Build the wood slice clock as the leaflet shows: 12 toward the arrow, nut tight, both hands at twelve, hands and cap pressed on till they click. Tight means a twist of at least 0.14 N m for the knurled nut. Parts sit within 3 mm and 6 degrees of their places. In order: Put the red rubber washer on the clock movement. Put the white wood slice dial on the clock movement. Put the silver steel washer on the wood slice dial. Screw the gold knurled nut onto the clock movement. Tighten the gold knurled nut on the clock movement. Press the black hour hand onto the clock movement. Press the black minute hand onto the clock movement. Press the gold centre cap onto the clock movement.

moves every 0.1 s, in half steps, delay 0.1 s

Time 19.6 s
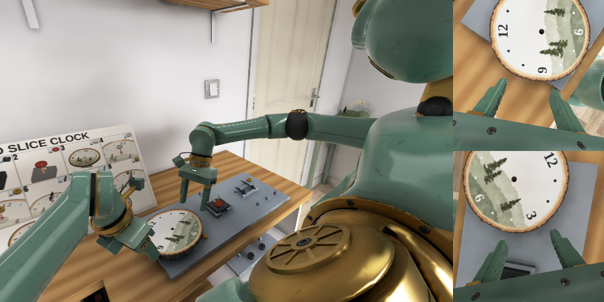C523 R473610382487596474411500546065e552548405 L451609339514595526589500454066e442564253

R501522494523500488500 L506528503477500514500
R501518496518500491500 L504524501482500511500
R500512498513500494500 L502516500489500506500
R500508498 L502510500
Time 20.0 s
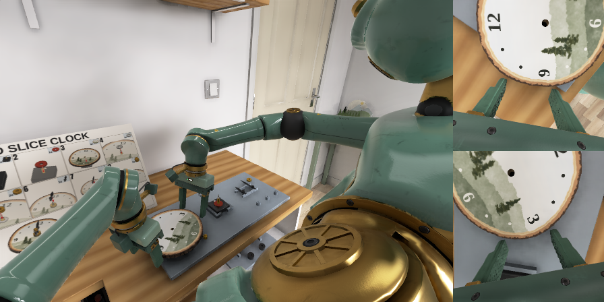C523 R473614381493599487411500546065e547546400 L452614339507599513589500454066e441565261

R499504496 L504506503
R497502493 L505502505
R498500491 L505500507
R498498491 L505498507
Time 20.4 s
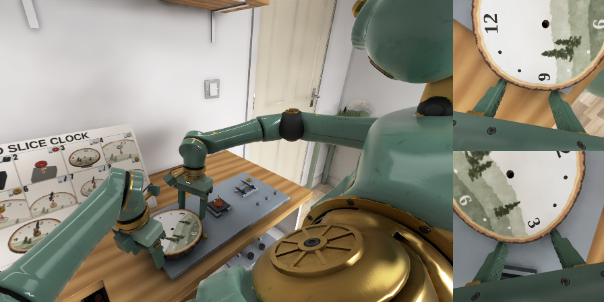C523 R472615380494599488411500546065e546547399 L452615340506599513589500454066e441566263

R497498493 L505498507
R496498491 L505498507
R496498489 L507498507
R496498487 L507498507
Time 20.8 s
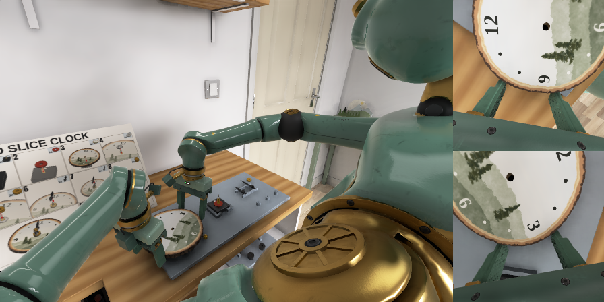C523 R472615380494599489411500546066e546546398 L452615341506599512589500455066e441566264

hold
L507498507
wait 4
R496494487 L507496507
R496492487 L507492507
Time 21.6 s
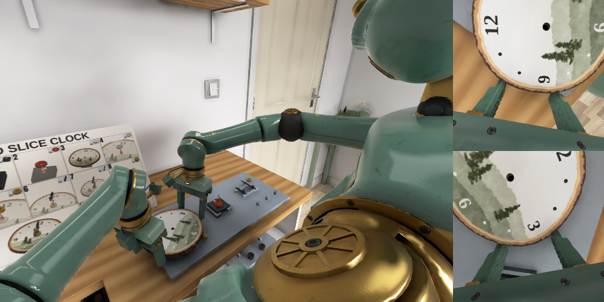C523 R472615380494599489411500546066e545546398 L452615341506599512589500455066e441566264

R498486487496500501500 L507486507
R500480488496502501500 L508480510502504498500
R506474491 L510474512502506498500
R511470496498504502500 L513470519502508498500
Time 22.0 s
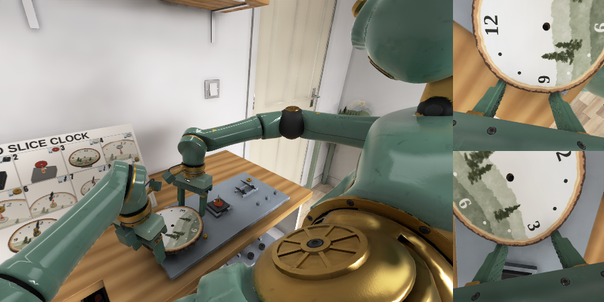C523 R473611380494599489412500547066e546544399 L453611342506599511589500454066e441564265

R518468501498508502500 L517468528504510499500
R525470507496512501500 L522468535504514499500
R533472510495514503500 L527472542502518498500
R538478513496516501500 L530476546502520498500
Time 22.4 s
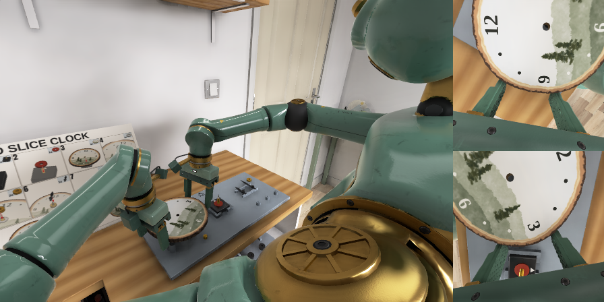C523 R479606384493599490417499555066e553540406 L455605347507599510584500446066e440561272

R542482516496518501500 L531482551504520499500
R542484516496518501500 L533486551504520499500
R542488516496518501500 L533488551502522498500
R542492516498518502500 L533492553502522498500
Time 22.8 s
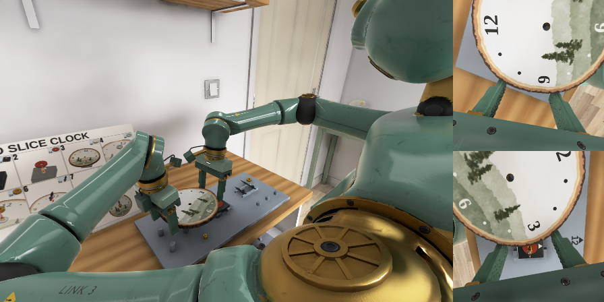C523 R489603390491599491425500567066e563537414 L460602357508599509576500435066e440559284

R542496516498518502500 L535496553505522497500
R540496516496518501500 L535496553505522497500
R539498518496518501500 L537498554504522499500e518506554
R537500517498518502500 L537500554504522499500
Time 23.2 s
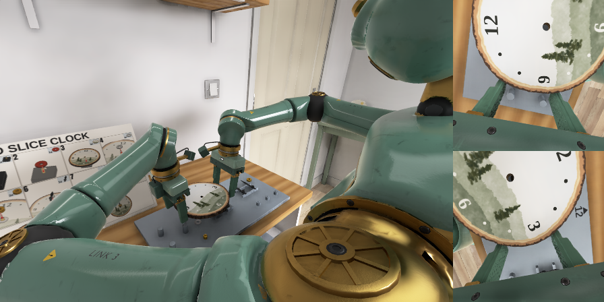C523 R499603396490599492437500577066e573537420 L466602368510599508565500424066e443559295

R536502515498516502500 L537504552504520499500
R532504514497516504500 L536504547505518497500
R526506511497514504500 L533506543503518496500
R521504508498510502500 L530506536502514498500
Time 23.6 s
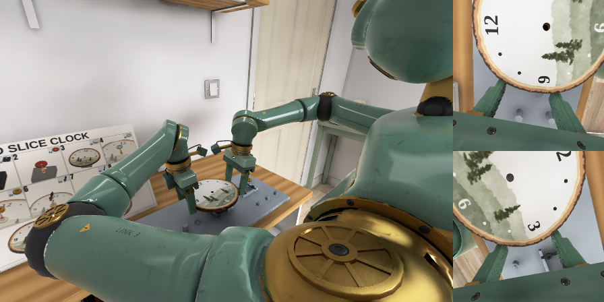C523 R507604401489599494447500585066e582538424 L471604377511599506554499416066e447558305

R515502505498508502500 L525504529504512499500
R510502502497506504500e517514505 L522502524505510497500
R504502499 L519502518503506496500
R499500496497500504500 L516502511503504496500
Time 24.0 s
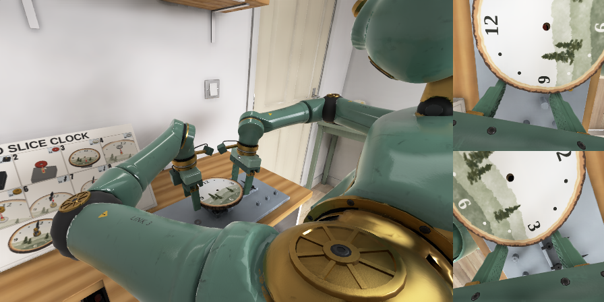C523 R511606403489599494452500588066e587540425 L473605382511599506549500413066e450558310

R495498493
R493498493500498502500
hold
hold
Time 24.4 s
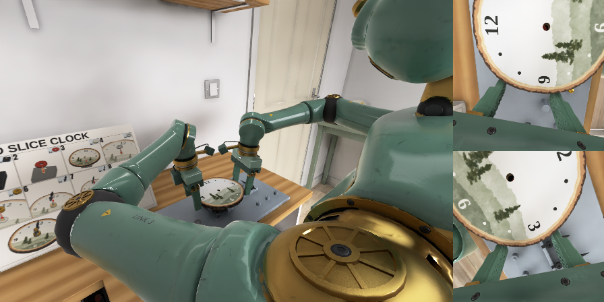C523 R511606403489599495453500588066e587540425 L474605382511599506549500413066e450558310

hold
L513500505
R493498495
R495498495 L513502506
R495500495 L513502506
R493502495 L513504505
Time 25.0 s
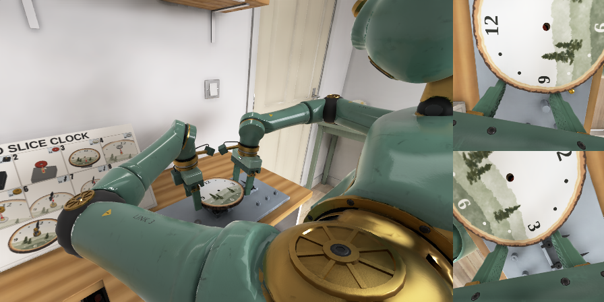C523 R512606403489599495453500588066e587540425 L474606382511599506548500413066e450558310

R493502495 L513504505
R493502495 L511504504
R491502492 L511506504
R491504492 L512508502
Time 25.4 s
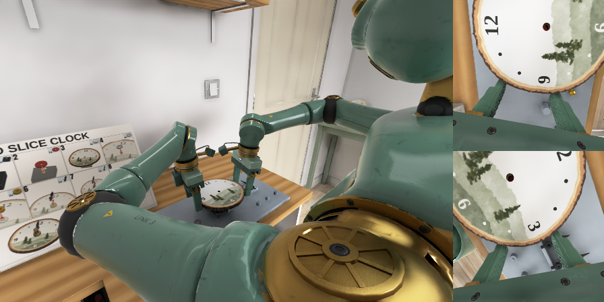C523 R512608403490599495453500588066e587541425 L474607383511599506549500413066e451559310

R491506492 L512508502
R493508493 L511508504
R493508493 L513508505
R493508495 L511508504
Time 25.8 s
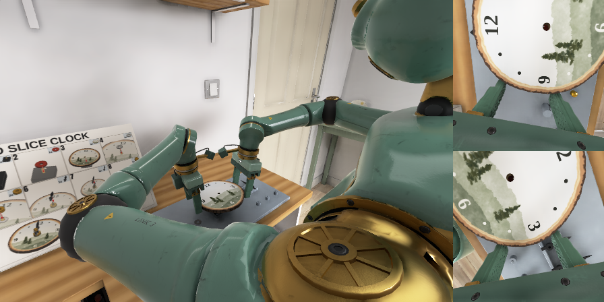C523 R512610403489599494453500588066e587542425 L474609382511599506549500413066e451560310

R491508494 L511510504
R493508493 L511510504
R493508493 L514510503
R493508493 L512508502
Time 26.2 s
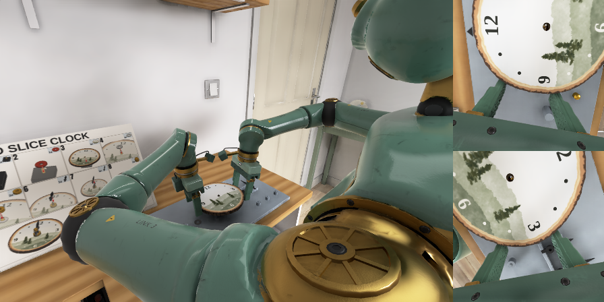C523 R512612404489599494453500588066e587543425 L474612383511599506549500413066e451562310

R500498498500500500500 L500498498500500500500
L500496500
hold
hold
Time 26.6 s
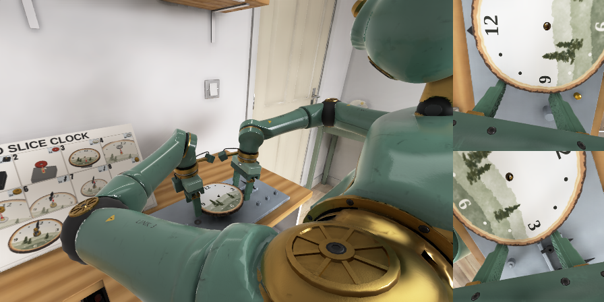C523 R512612404490599495453500588065e586543425 L474612383511599506549500413066e451561310

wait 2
L504498499
L504498501
R498500500
L506500503
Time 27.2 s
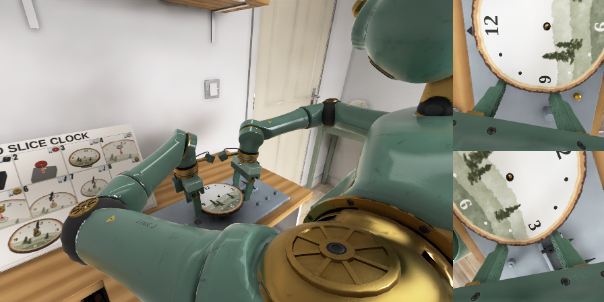C523 R512612404490599495453500588066e587543425 L474612383511599506549500413066e451561310

hold
R496498497 L504498501
R497498495
L504498499
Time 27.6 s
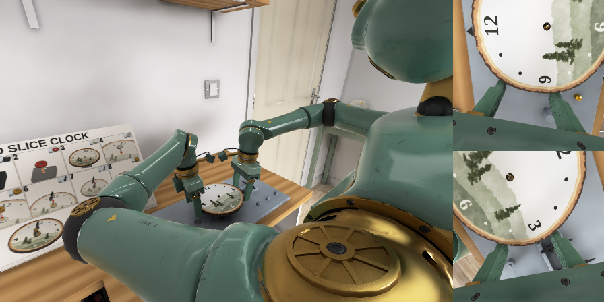C523 R512612404490599495453500588066e586543425 L474612383510599506549500413066e451561310

hold
R499498496 L506498499
L506498499
R501498496
R500498498 L508498501
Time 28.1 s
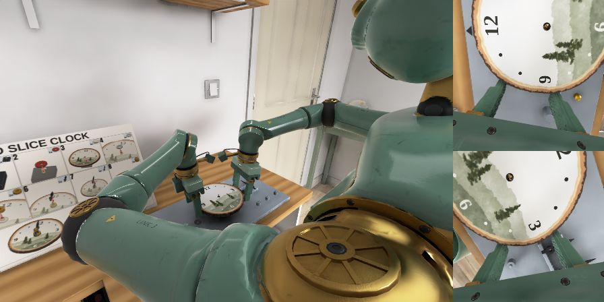C523 R512612404490599495453500588066e587543425 L474612383510599506549500413066e451561310

hold
L504500501
R496500497
L504500501
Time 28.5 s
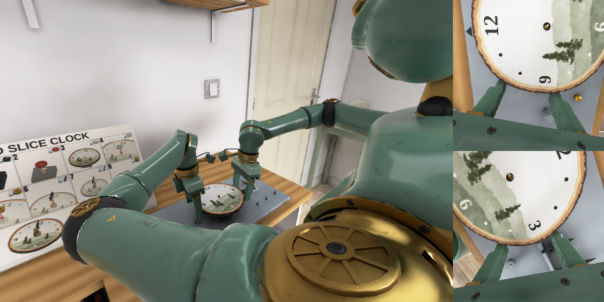C523 R512613404490599495453500588066e587543425 L474612383510599506549500413066e451562310

R496500497 L504500501
hold
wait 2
R499500496
R499502496 L506502501
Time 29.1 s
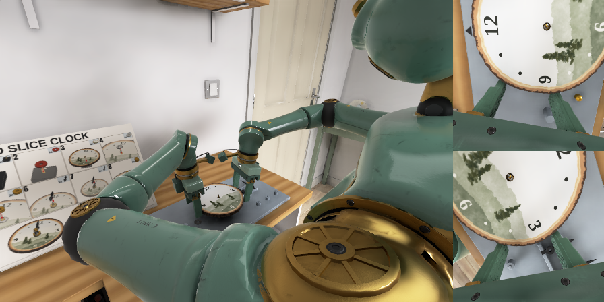C523 R512613404490599495453500588066e586543425 L474613383510599506549500413066e451562310

R498504498 L504504501
R496504497 L504506501
R498506498 L504508501
R498508498 L506508501
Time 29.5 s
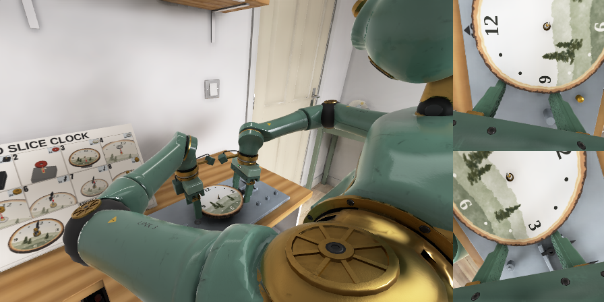C523 R512615404490599495453500588066e586544425 L474615383511599506549500413066e452563310

R498506498 L506506501
R496502497 L504504501
R497502495 L504502501
L504502499
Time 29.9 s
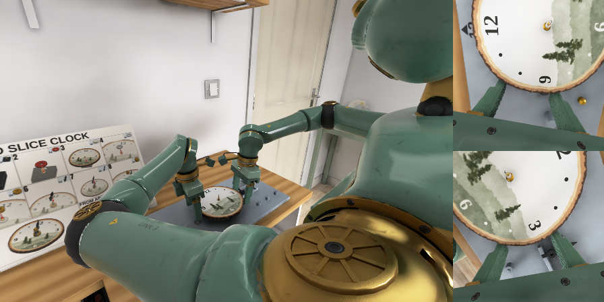C523 R512616404490599495453500589066e586545425 L474616383510599506549500413066e452563310

R498500498 L506502501
R498502498 L506502501
L504502501
R496502497 L504502501
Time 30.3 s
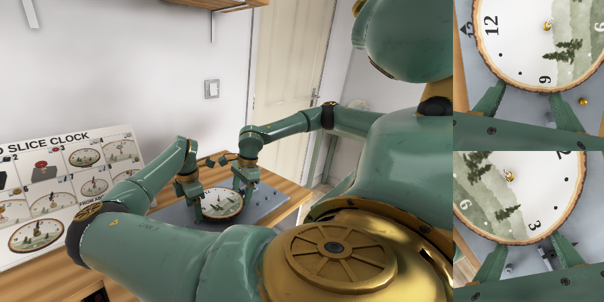C523 R512617404490599495453500588066e586546425 L474616383510599506549500413066e452564310

hold
hold
R500500498 L502500498
R502498498 L500500498
R506498501 L497498495
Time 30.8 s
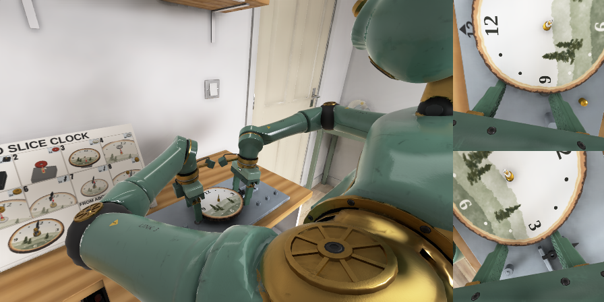C523 R512617404490599495453500588065e586546425 L474617383511599506549500413066e452564310

R507496503 L493496495
R507498503 L493496497
R506498501 L495498495500498500492
R504494501 L496496491500494500500
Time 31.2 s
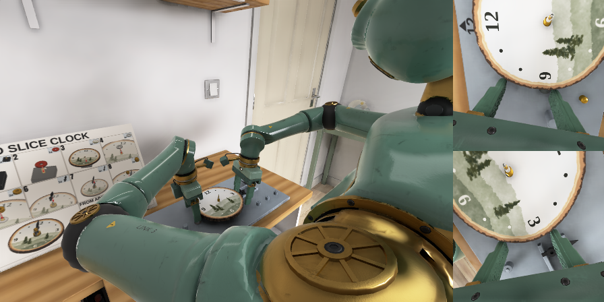C523 R513617404489599495453500588065e588546425 L472616382511599506549500413066e451564309

R502488500 L496492487500488500486
R502482498 L499492482500482498500
R506474501500504500479 L502494476500478498490
R513468506497524504500 L505494474500478500500
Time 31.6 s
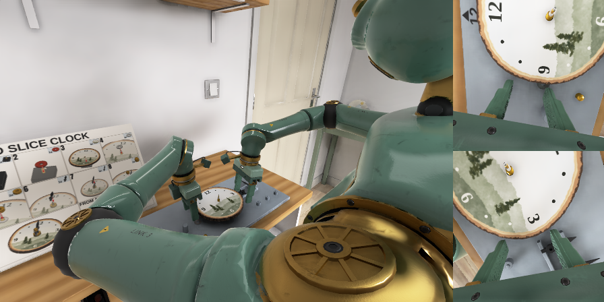C523 R514614404489599495453500588063e589543426 L472615379511599508558500419037e449564304

R522464512496542509500 L508496477500480500500
R529468518496550511500 L508498481500482498500
R533476520498552510500 L507498485500486498500
R535482521498552510500 L504500489500488500500
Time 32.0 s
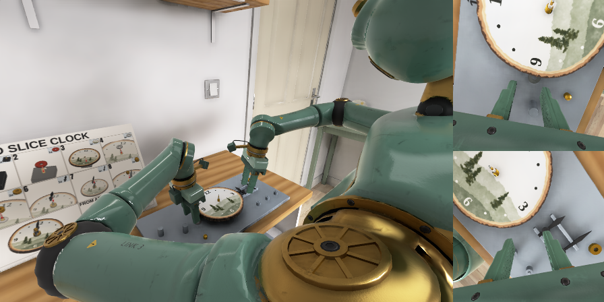C523 R519607408481598497484500599044e601543427 L473614374510599510570500428037e448566300

R539486521500552512500 L503500493500492500500
R540488524502552513500 L503498494
R540490526502552511500
R540494526502552509500
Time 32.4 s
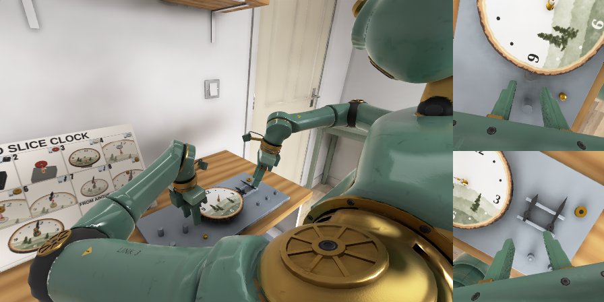C523 R527604413473596507524500597044e614544427 L474614373510599510573500432037e447567299

R540496524502552509500
R540496524504548509500
R536498523507544507500
R529500518505536505500
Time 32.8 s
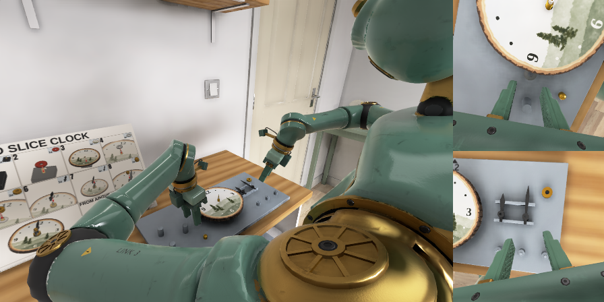C523 R536603419471594520558500581044e623545426 L474614373510599510573500431037e447567299

R524502515503528505500
R517500509504518503500 L500500500
R509500504502510500500
R504500501500506500500
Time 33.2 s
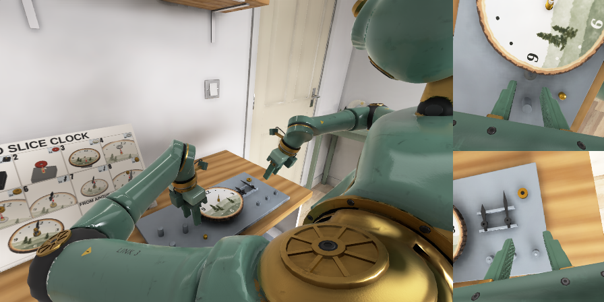C523 R541603422473592528573500569044e625546425 L474614373510599510573500431037e447567299

R502500500
hold
hold
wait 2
L502498500500500502500
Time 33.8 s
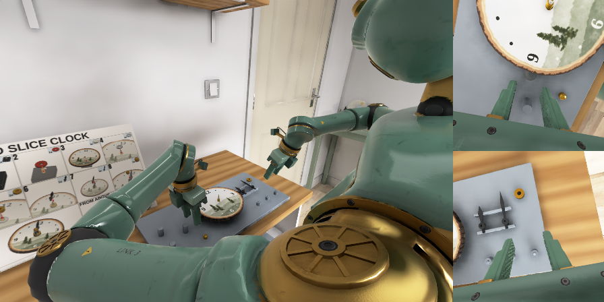C523 R541603422473592528574501567044e626546425 L474615373510599510573500431037e447567299

L504500503497500504500
L505502505495500505500
L505504505493498507500
L506504503493498507500
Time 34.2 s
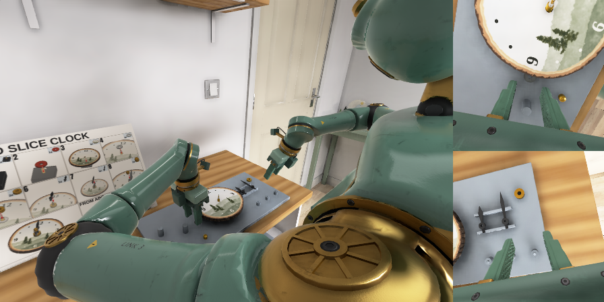C523 R541603422473592528574501567044e626546425 L475615374506600506573500432037e449565303

L506502503495500505500
L504504503495500505500
L504504503495500507500
L506506503495500505500
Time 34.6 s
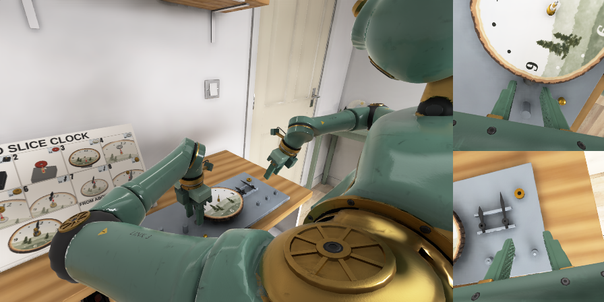C523 R541603422473592528574501567044e626546425 L476616375502600502573500432037e450564307

L504506503
L502508502e501494506
L502508502e501496504
L504506501
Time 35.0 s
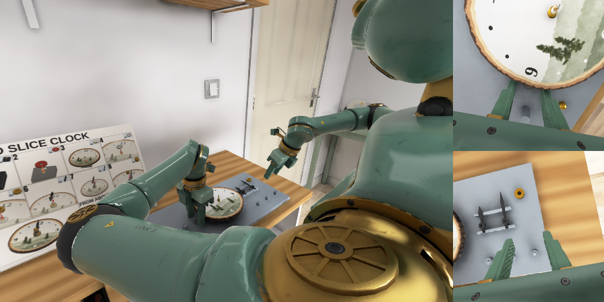C523 R541603422473592528574501567044e626546425 L476618375501600501573500432037e451563308

L502506498
L500506500
L500504500
L502504498
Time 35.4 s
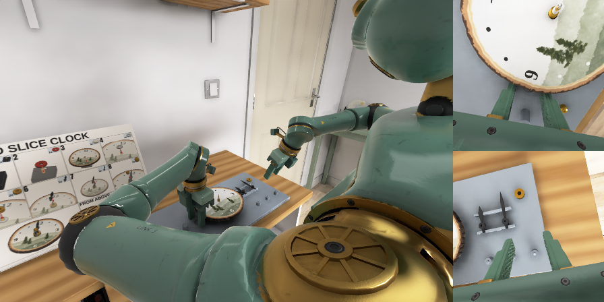C523 R541603422473592528574501567044e626546425 L476620375501600501573500432037e451564308

L500504498
L500504500
L500504500
L500498500
hold
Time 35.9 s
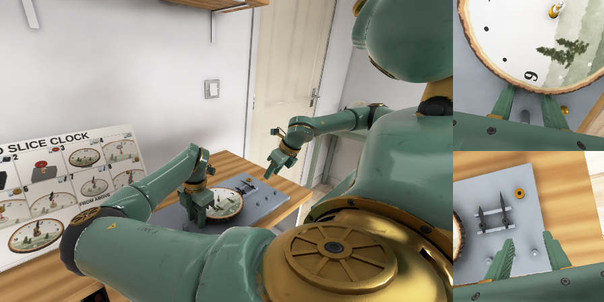C523 R541603422473592528574501567044e626546425 L476620375501600501573500432037e451564308

hold
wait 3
L500500498500500500479
hold
hold
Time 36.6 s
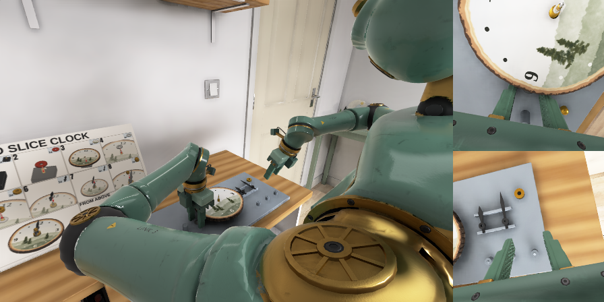C523 R541603422473592528574501567044e626546425 L476620375501600501573500432020e451564308

hold
hold
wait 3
L502498498
hold
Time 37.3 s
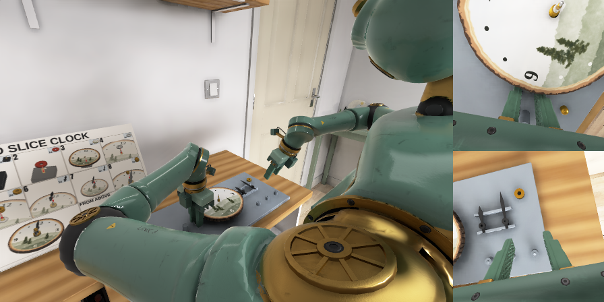C523 R541603422473592528574501567044e626546425 L476620375501600501573500432020e451564308

hold
L498496498
L495494495
L493492493
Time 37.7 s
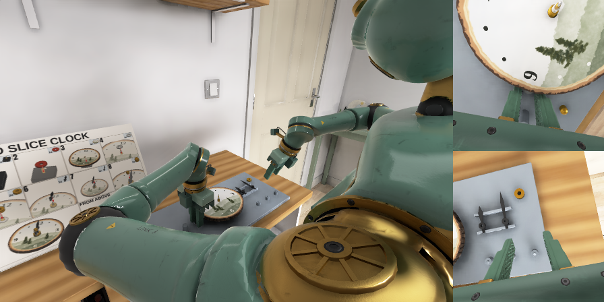C523 R541603422473592528574501567044e626546425 L476620375501600501573500432020e451564307

L494490491
L495490493
L495492495
L499488496
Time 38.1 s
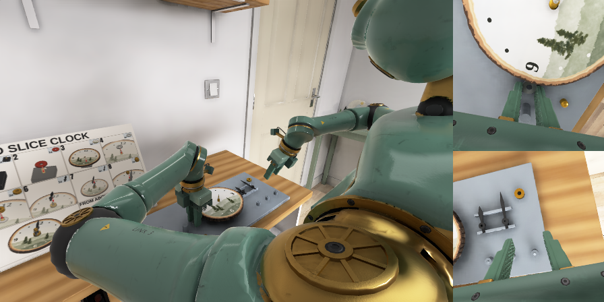C523 R541603422473592528574501567044e626546425 L475618374501600501573500432020e449563306

L500478498500498502500
L504460501500490502500
L509444506500480500500
L525432519500462498500
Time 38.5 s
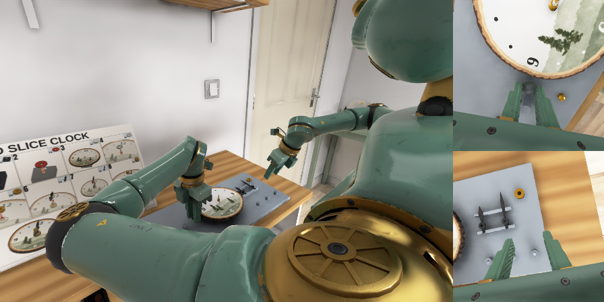C523 R541603422473592528574501567044e626546425 L475610374500600501579500438020e449559307

L541430532500448500500
L555458545500446500500
L562488550500450500500e542494559
L553508542500458500500e538498548
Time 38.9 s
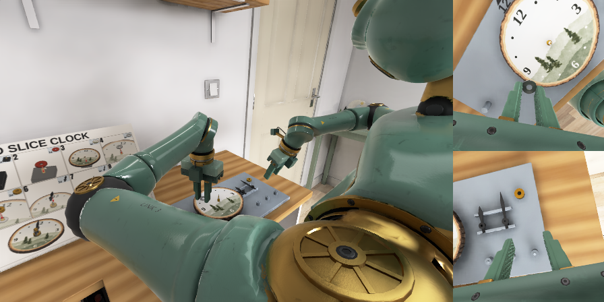C523 R541603422473592528574501567044e626546425 L484600382500600501595500469020e456554319

L541516532502468500500e530500534
L527514521502478500500
L514510513502486500500
L505506505
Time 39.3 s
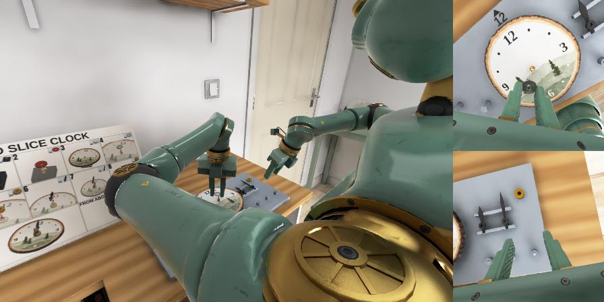C523 R541603422473592528574501567044e626546425 L492604389500600501600500492020e461555325

hold
L502498498
hold
L500498500
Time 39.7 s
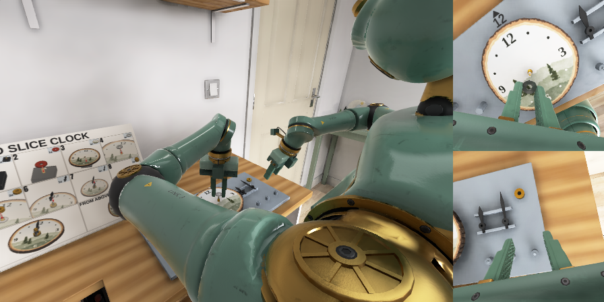C523 R541603422473592528574501567044e626546425 L493604389500600501600500492020e461555325

L500498502
L501500506
L500502512
L499506514
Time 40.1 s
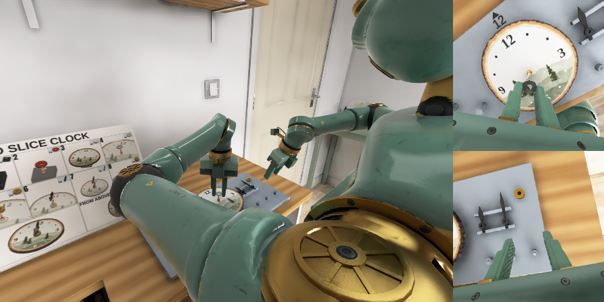C523 R541603422473592528574501567044e626546425 L493604390500600501600500492020e462555326

L501514508
L502522502
L500522500e500504498
L500522500e498500500
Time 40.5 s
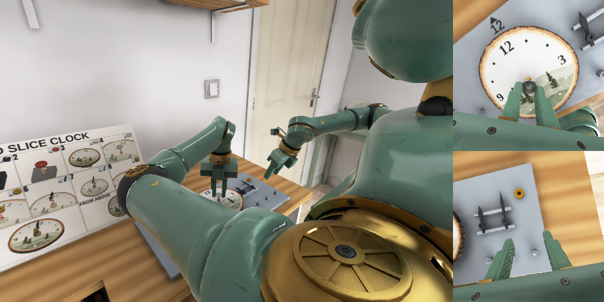C523 R541603422473592528574501567044e626546425 L493608392500600501600500492020e463557326

L500518500e500504498
L500514500
L500510498
L500506498
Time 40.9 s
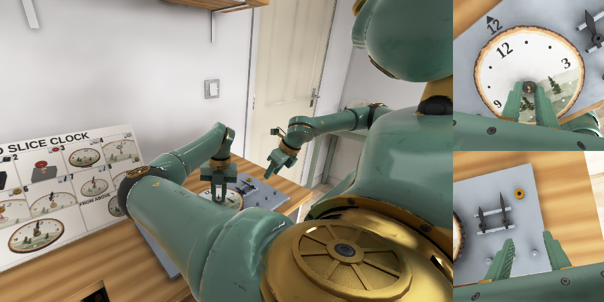C523 R541603422473592528574501567044e626546425 L492612392500600501600500492020e463558326

hold
L502500498500500500514
L502500498500500500512
hold
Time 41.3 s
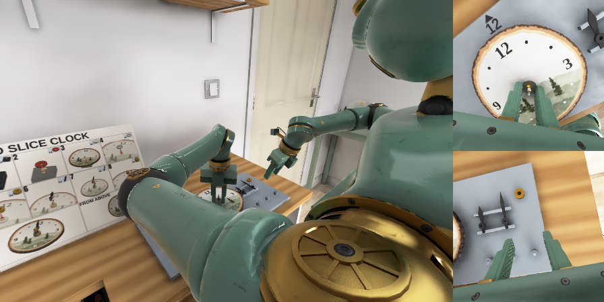C523 R541603422473592528574501567044e626546425 L493612392500600501600500492033e463558326

L500498500
hold
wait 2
R498500502498496498491 L500490498
R493502507496490497500 L498478498
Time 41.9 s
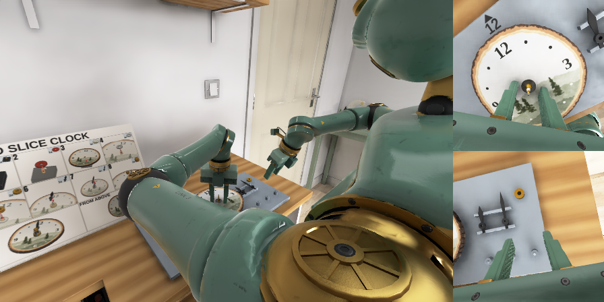C523 R541604422474592528573500568044e625546425 L493611392500600501600500492032e463557326

R483504513495480495500 L492466488504494501500
R478506518492470490500 L480458476506488499513
R469508525489460484500 L460462454513478498500
R464510532489450482500 L443472434518466499500
